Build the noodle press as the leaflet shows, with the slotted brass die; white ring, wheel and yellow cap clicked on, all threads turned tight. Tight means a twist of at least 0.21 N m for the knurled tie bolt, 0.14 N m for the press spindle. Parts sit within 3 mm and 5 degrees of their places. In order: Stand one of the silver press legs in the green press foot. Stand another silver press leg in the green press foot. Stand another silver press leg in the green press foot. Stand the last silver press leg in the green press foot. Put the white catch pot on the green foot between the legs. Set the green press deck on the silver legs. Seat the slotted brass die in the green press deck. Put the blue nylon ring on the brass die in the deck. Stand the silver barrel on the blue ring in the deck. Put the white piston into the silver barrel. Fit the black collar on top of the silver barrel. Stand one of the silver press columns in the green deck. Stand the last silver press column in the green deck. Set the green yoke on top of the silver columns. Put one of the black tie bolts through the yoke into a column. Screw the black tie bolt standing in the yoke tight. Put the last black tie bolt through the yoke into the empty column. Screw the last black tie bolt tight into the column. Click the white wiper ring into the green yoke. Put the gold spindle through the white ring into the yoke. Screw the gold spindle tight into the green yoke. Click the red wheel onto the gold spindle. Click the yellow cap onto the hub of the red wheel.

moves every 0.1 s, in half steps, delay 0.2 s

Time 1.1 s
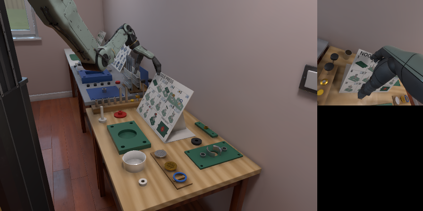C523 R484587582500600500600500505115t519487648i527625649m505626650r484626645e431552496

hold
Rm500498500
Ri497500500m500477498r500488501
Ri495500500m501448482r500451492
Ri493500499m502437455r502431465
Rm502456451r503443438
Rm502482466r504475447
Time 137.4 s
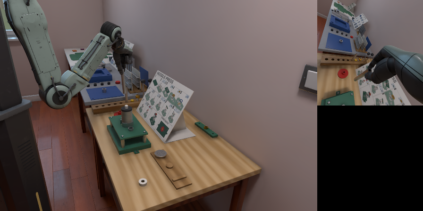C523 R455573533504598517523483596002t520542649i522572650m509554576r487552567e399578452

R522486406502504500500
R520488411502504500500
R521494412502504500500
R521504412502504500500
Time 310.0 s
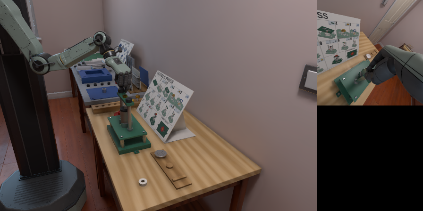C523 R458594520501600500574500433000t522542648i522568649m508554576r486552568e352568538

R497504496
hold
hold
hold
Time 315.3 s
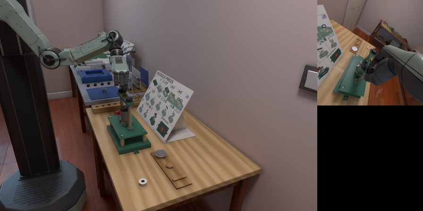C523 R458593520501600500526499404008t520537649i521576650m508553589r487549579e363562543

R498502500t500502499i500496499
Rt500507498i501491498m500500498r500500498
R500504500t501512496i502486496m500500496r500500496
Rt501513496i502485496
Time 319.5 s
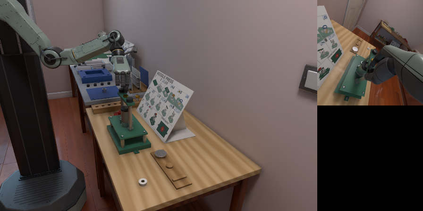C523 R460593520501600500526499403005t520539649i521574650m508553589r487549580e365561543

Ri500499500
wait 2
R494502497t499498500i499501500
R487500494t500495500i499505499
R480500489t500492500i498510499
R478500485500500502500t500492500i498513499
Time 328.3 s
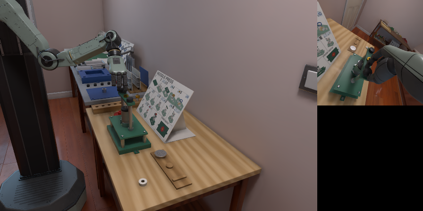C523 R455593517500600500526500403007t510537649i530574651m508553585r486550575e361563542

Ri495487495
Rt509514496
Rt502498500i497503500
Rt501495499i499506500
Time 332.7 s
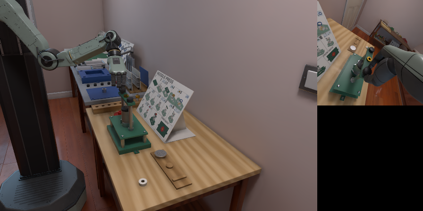C523 R455594518500600500526500404013t519532649i521576650m508553585r486550575e361563542

Rt492499500i508502500
Rt485504500i514496500
Rt483509500i515491500
Rt488510500i510491500
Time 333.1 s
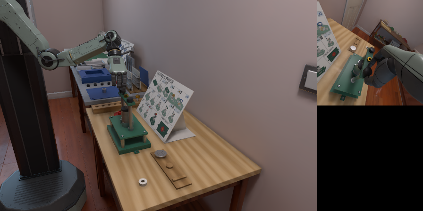C523 R456593518500600500526500404018t510529649i530580651m508553585r486550575e362563542

Rt499511500i502490499
Rt508513500i494487497
Rt512514499i491485496
Rt512507500i493488496
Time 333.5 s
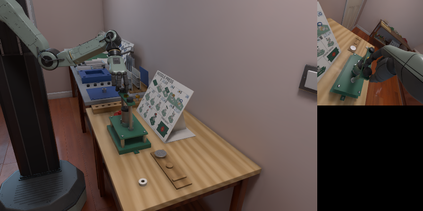C523 R456593518500600500526500403001t502542649i539570651m508553585r486550575e362563542

Rt512506499i493489496
Rt513507498i493489495
Rt512508498i492489495
Rt512508497i492489495
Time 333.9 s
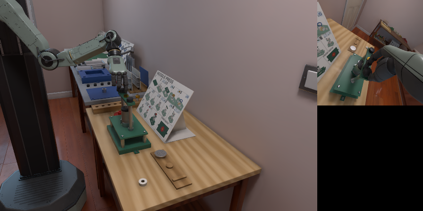C523 R456593517500600500526500403003t507540649i535571651m508553585r486550575e361563542

Rt513510497i493488495
Rt513511496i494487495
Rt512513496i495487495
Ri497487496
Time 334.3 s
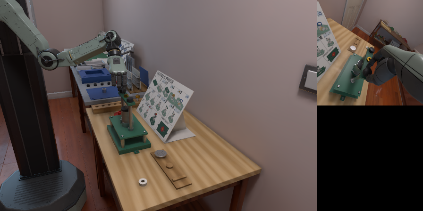C523 R455594517500600500526500403010t514534649i526575651m508553585r486550575e361563542

Rt503498500i497503500
Rt501496499i499506500
Rt500495500i500506500
Rt495498500i505503500
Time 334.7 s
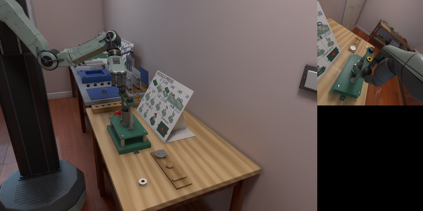C523 R455593518500600500526500404016t518531649i521578650m508553585r486550575e361563542

Rt488502500i512498500
Rt483507500i516493500
Rt486509500i514491500
Rt495510500i506491500
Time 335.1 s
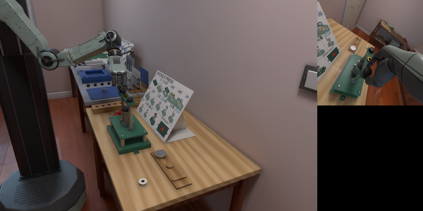C523 R456593518500600500526500403016t506531649i533578651m508553585r486550575e362563542

Rt505513500i496488498
Rt511514499i491485496
Rt513508500i492488496
hold
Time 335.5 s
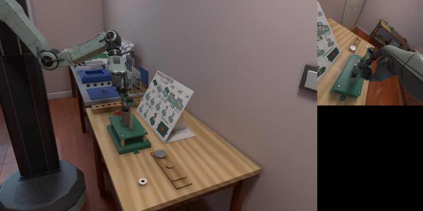C523 R456593518500600500526500403001t502542649i538570651m508553585r486550575e362563542

Rt512507499i493489496
Rt512508498i492489495
Rt513509497i492488495
Rt514511497i493488495
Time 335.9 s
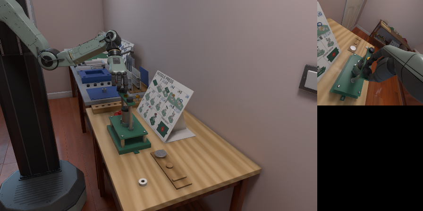C523 R455593517500600500526500403006t507538649i534572651m508553585r486550575e361563542

Rt513512496i493488495
Rt513514496i494487495
Ri495487495
Rt504499499i496502500
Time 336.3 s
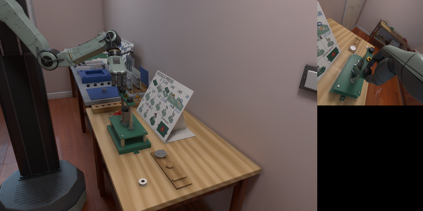C523 R455594517500600500526500404011t514534649i526575651m508553585r486550575e361563542

Rt502497499i498504500
Rt501495499i500506500
Rt498497500i503504500
Rt491500500i510501500
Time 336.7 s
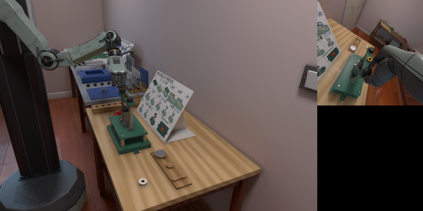C523 R455593518500600500526500404017t518529648i520579650m508553585r486550575e361563542

Rt484506500i515495500
Rt483510500i515491500
Rt491510500i509491500
R500500500t501511500i500490499
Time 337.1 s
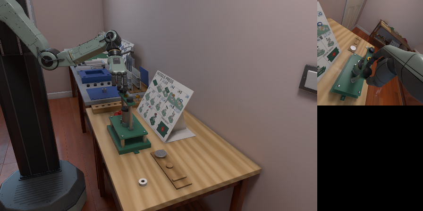C523 R455593518500600500526500403013t502533649i536576651m508553585r486550575e362563542

Rt510513499i493486496
Rt512513498i491485495
Rt512507500i493488496
Rt512506500i493489496
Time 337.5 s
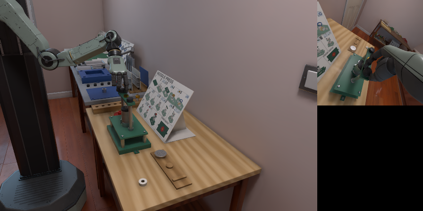C523 R456593518500600500526500403000t503542648i538570650m508553585r486550575e362563542

Rt512507499i492489496
Rt513508498i492489495
Rt513508497i493489495
Rt513510496i493488495
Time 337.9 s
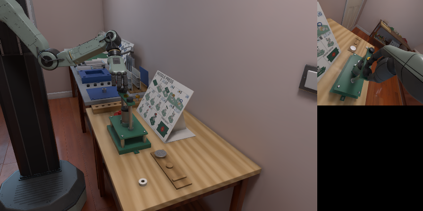C523 R456593517500600500526500403006t508538649i532573651m508553585r486550575e361563542

Rt513512496i494487495
Rt512513496i495487496
Ri497487496
Rt503498500i497503500
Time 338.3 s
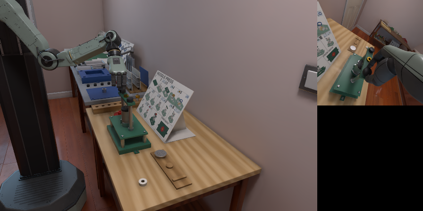C523 R455594517500600500526500404012t516533649i524575650m508553585r486550575e361563542

Rt501495500i499506500
Rt500496500i501506500
Rt494498500i507503500
Rt486503500i513497500
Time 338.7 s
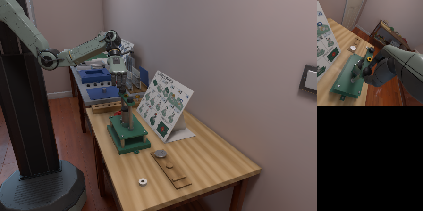C523 R456593518500600500526500404019t518529649i521580650m508553585r486550575e361563542

Rt483508500i516492500
Rt487510500i511491500
Rt497511499i503491499
Rt507513499i496488497
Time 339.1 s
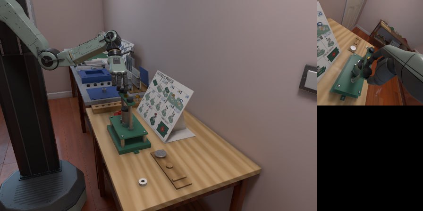C523 R456593518500600500526500403010t500534649i539574651m508553585r486550575e362563542

Rt512514499i492485496
Rt512507500i492488497
Rt512506500
Rt512507499i493489496
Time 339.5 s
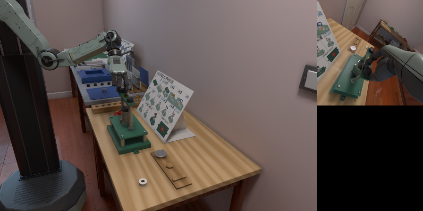C523 R456593518500600500526500403001t504542649i537570651m508553585r486550575e362563542

Rt513508498i493488495
Rt513509497i492488494
Rt514510496i492488494
Rt513511496i493488495
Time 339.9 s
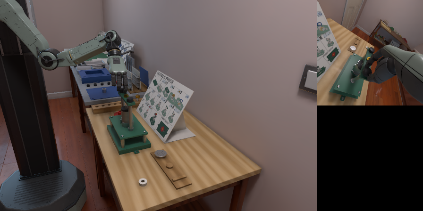C523 R456593517500600500526500403006t509538649i532573651m508553585r486550575e361563542

Rt512513496i494487496
Rt510514496
Rt504498500i497502500
Rt502496500i499505500
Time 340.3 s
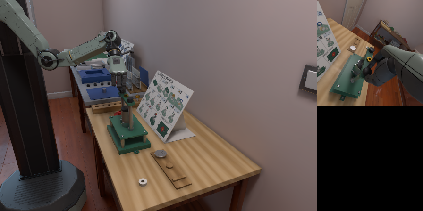C523 R455593518500600500526500404012t517533649i522575650m508553585r486550575e361563542

Rt501495500i500506500
Rt497497500i504504500
Rt489501500i511500500
Rt483507500i515494500
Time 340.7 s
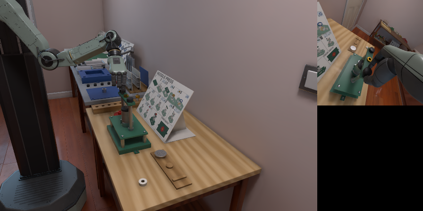C523 R456593518500600500526500404020t518528649i522581650m508553585r486550575e362563542

Rt484510500i514491500
Rt492510500i507491500
Rt503512499i498489498
Rt511514498i493486496
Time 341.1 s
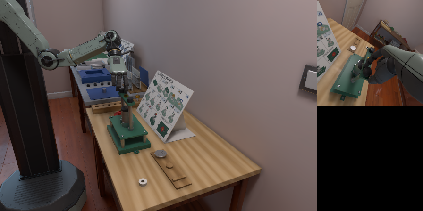C523 R456593518500600500526500403007t499536649i540573651m508553585r486550575e362563542

Rt512513498i492485495
Rt512506500i493488497
Rt512506500i492489496
Rt513507499
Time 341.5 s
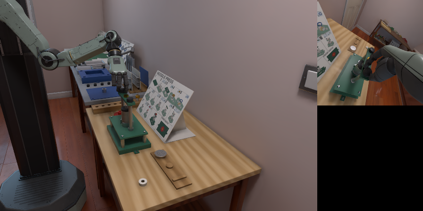C523 R456593518500600500526500403001t504542649i537570651m508553585r486550575e362563542

Rt513508498i492488495
Rt514510497i492488495
Rt513510496i492488495
Rt512512496i494488495
